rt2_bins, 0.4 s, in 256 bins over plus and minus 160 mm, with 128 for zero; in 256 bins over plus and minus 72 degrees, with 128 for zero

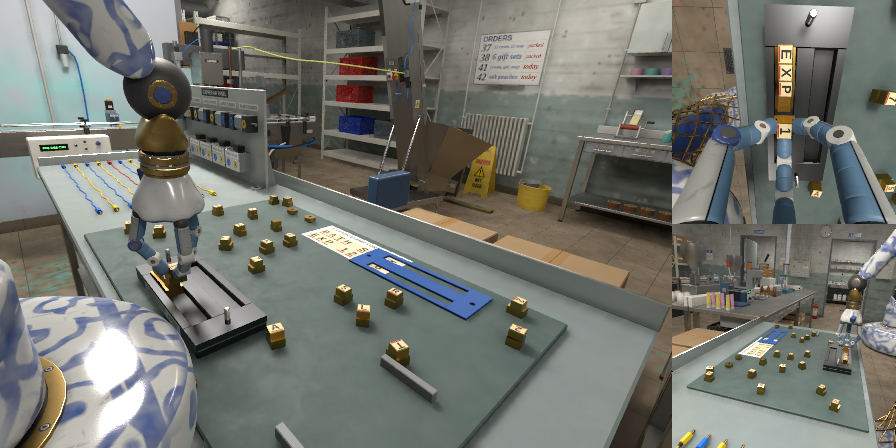R 286 253 84, 0 11 -99, 89 -44 -5, 15, tips 0 -16 146, 14 9 146, -11 7 144. Base. Camera 153 -268 346, 61 71 -35, 77 -64 4

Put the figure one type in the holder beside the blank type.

0 128 127 127 128 128 128 255 128 128 128 128 128 128 128 128 128 128 128 128
